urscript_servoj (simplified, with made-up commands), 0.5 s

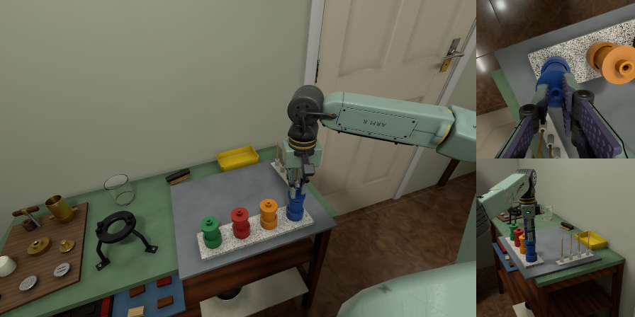R joints 49 102 -77 116 -74 96 -111, 640 78 141, 0 0 -100, 0 100 0, 15. Torso joints 582. Base. Camera 184 201 596, 80 6 -60, 1 -100 -8
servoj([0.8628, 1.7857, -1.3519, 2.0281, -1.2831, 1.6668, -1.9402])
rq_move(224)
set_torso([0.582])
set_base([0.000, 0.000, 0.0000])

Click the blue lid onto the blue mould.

servoj([0.8663, 1.7649, -1.3822, 2.0437, -1.3142, 1.6459, -1.9370])
rq_move(236)
